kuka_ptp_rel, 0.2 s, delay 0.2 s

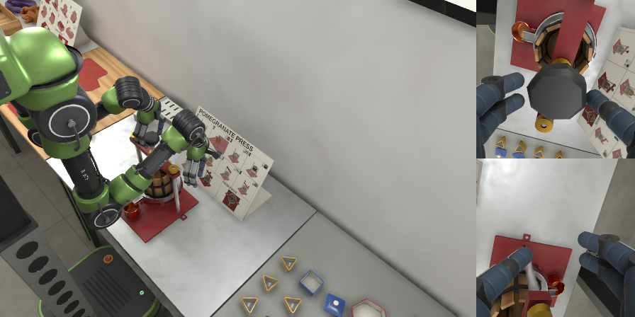R joints 12 -6 129 8 -102 150, 386 -304 312, -27 -18 -95, -90 -30 31, 45, tips 0 -32 146, 12 30 147, -12 31 147. L joints -52 11 118 -30 -104 -136, 383 -92 359, -8 -3 -100, 99 10 -8, 61, tips 0 39 145, 12 -39 147, -12 -39 147. Torso joints 825. Base. Camera -143 -861 1291, 53 39 -75, 65 -76 6

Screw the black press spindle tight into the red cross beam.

R: PTP_REL {A1 -0.07, A2 -0.12, A3 0.19, A4 -0.04, A5 -0.02, A6 0.05}
R: GRIP(45.7)
L: PTP_REL {A1 -3.41, A2 -1.35, A3 1.65, A4 -1.34, A5 -1.70, A6 2.10}
L: GRIP(62.3)
L: SET_thumb({thumb_x 0.0, thumb_y -1.1, thumb_z 0.0})
